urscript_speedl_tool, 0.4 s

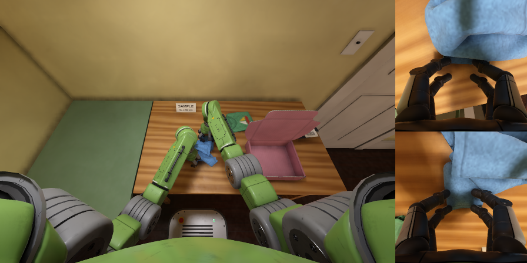R 63 767 446, 0 100 0, -100 0 0, 38, tips 18 -27 146, 18 27 147, -18 27 147, -18 -27 147. L -47 772 305, 0 100 0, 92 0 -40, 38, tips 18 27 146, 18 -27 147, -18 -27 147, -18 27 147. Base. Head 0 57. Camera 798, 0 84 54, 100 0 0

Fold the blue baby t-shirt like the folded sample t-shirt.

speedl(in_tool([0.001, -0.001, 0.027, 0.00, 0.00, 0.00]), a=5) # right
rq_move(178) # right
set_thumb([0.000, 0.000, 0.000]) # right
set_index([0.000, 0.000, 0.000]) # right
set_middle([0.000, 0.000, 0.000]) # right
set_ring([0.000, 0.000, 0.000]) # right
speedl(in_tool([0.012, 0.001, 0.018, 0.00, 0.00, 0.00]), a=5) # left
rq_move(179) # left
set_thumb([0.000, 0.000, 0.000]) # left
set_index([0.000, 0.000, 0.000]) # left
set_middle([0.000, 0.000, 0.000]) # left
set_ring([0.000, 0.000, 0.000]) # left
set_base([0.000, 0.000, 0.000])
set_head([0.00, 0.00])
